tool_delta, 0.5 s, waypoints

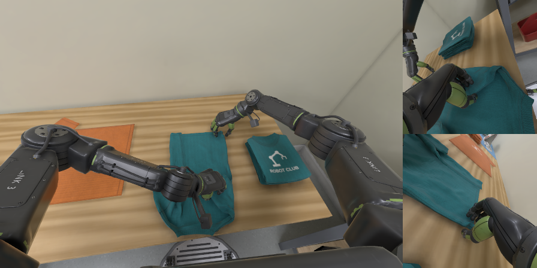R 95 576 482, -6 100 0, -100 -6 -1, 32, tips 16 22 125, 21 71 126, 4 69 126, -13 69 122, -28 72 109. L 43 570 198, 3 100 1, -85 3 -53, 25, tips 15 -26 124, 21 -66 125, 4 -67 125, -12 -67 121, -27 -70 110. Base. Head -5 50. Camera 593, 0 77 64, 100 0 0

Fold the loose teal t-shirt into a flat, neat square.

R501507503500500500482t500509500i500489500m500489500r500491500l500491500 L500495499499499500488t500495500i500507500m500509500r500509500l500510499 B500500500 E499500
